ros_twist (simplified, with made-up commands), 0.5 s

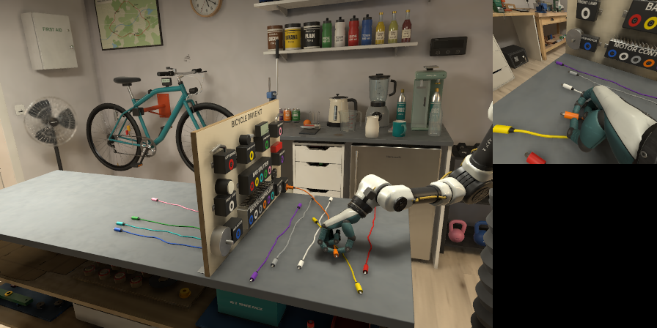R 431 -314 18, 24 42 -87, 87 -50 0, 1, tips 17 34 106, 20 56 108, 7 44 63, -10 41 57, -22 42 51. Base. Camera 854 476 560, -22 -93 -29, -97 24 -5

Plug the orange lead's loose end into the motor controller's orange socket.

twist: {linear: {x: 0.014, y: -0.067, z: 0.077}, angular: {x: 0.05, y: 0.06, z: -0.60}}
gripper: {position: 0.000}
thumb: {thumb_x: 0.000, thumb_y: 0.000, thumb_z: 0.000}
index: {index_x: 0.000, index_y: 0.000, index_z: 0.000}
middle: {middle_x: 0.000, middle_y: 0.000, middle_z: 0.000}
ring: {ring_x: 0.001, ring_y: 0.002, ring_z: -0.001}
little: {little_x: 0.000, little_y: 0.000, little_z: 0.000}
cmd_vel: {linear: {x: 0.000, y: 0.000}, angular: {z: 0.000}}
